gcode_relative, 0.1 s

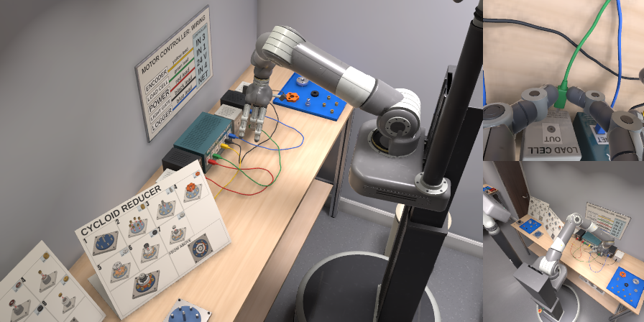R 568 -253 62, 7 19 -98, -6 98 18, 8, tips 0 -18 175, 30 95 176, 0 13 177, -30 95 176. Camera 126 1300 1346, 23 -70 -68, -96 -30 -1

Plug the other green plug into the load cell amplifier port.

G91 G1 X8.2 Y-1.2 Z0.3 A0.0 B0.0 C0.0 S0.0
